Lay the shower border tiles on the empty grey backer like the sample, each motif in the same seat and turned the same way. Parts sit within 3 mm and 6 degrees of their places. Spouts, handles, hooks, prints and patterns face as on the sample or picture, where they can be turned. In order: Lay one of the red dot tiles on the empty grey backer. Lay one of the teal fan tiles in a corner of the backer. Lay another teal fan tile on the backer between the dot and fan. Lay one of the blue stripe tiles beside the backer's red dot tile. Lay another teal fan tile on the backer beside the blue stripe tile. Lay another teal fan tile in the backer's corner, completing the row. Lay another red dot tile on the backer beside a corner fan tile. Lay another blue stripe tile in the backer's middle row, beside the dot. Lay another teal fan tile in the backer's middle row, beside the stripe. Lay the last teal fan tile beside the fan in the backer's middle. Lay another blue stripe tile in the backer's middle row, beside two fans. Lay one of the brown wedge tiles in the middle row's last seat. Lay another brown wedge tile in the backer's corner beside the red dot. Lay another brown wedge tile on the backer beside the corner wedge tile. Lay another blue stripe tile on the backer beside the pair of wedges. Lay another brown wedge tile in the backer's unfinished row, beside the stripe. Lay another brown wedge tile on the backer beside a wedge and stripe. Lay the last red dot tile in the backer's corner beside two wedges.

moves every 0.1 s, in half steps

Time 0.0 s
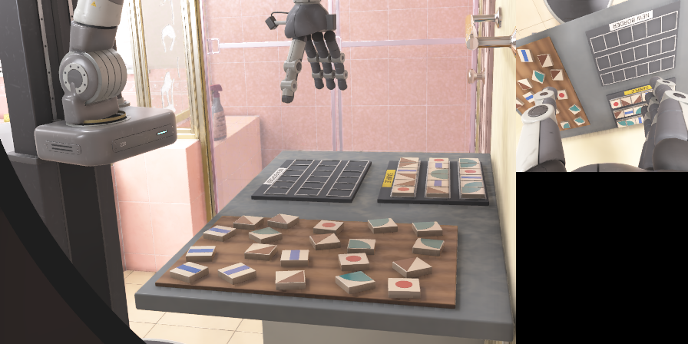C515 R526557619500600500556500583152t500408676i530590678m500590678r470590678e433454625

hold
B500500496
B500500486
B500500471
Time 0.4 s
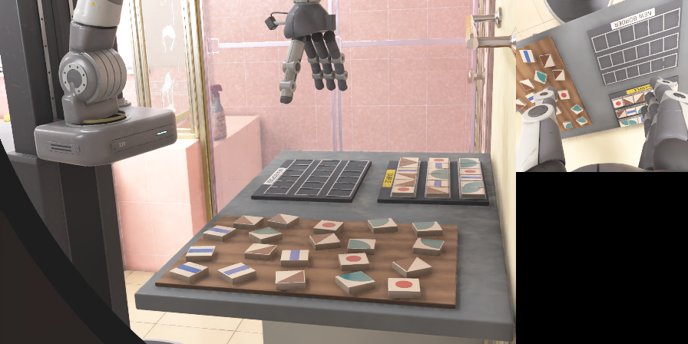C515 R525557615500600500559500581152t500408676i530590678m500590678r470590678e433454625

R498500496 B500500457
B500500446
B500500438
R501500497 B500500432
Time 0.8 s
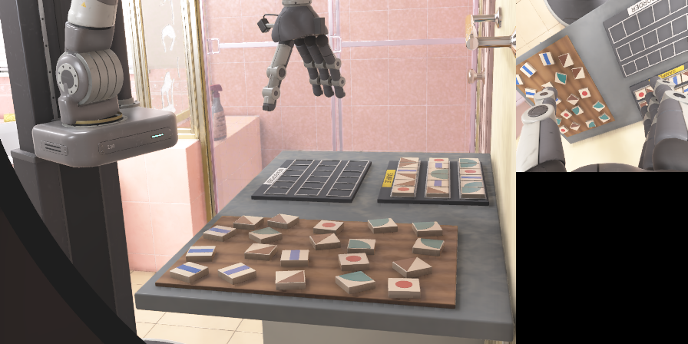C515 R519557596500600500570500572152t500408676i530590678m500590678r470590678e430454618

B500500428
R499500498 B500500426
B500500429
B500500435
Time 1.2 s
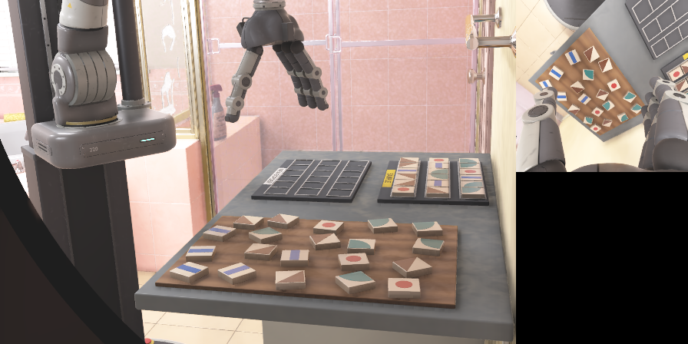C515 R506557568500600500584500555152t500408676i530590678m500590678r470590678e423454611

B500500443
B500500453
R501498502 B500500464
B500500478
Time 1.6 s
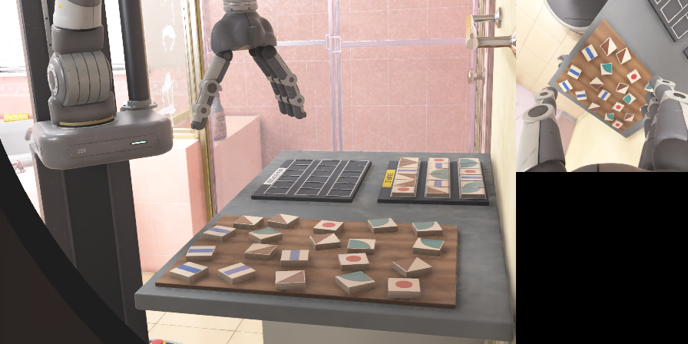C515 R492557552500600500591500541152t500408676i530590678m500590678r470590678e418454606

R502500504 B502500492
B511500500
B525500501
R502502495 B534500501
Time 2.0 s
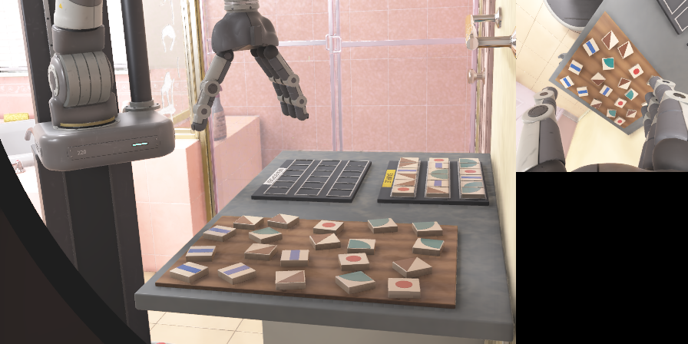C515 R495557545500600500592500540152t500408676i530590678m500590678r470590678e419454602

B533500501
B520500501
B507500506
B503500521
